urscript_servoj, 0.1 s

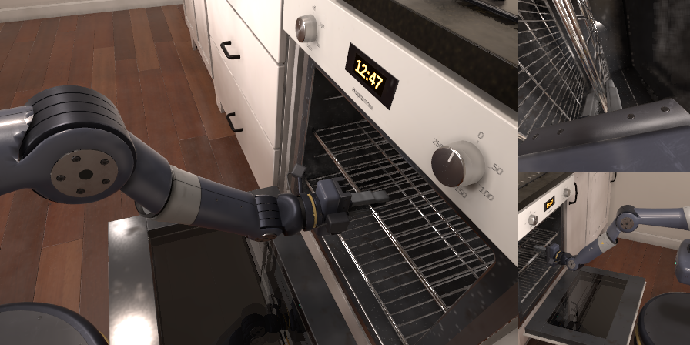R joints -11 103 31 -154 49 -108, 850 77 225, 99 -15 1, -1 0 100, 12. Torso joints 317. Camera 508 -235 695, 23 68 -70, 95 -32 0
servoj([-0.1886, 1.8047, 0.5441, -2.6887, 0.8480, -1.8847])
rq_move(228)
set_torso([0.317])

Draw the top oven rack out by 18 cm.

servoj([-0.1882, 1.8023, 0.5503, -2.6922, 0.8549, -1.8878])
rq_move(255)
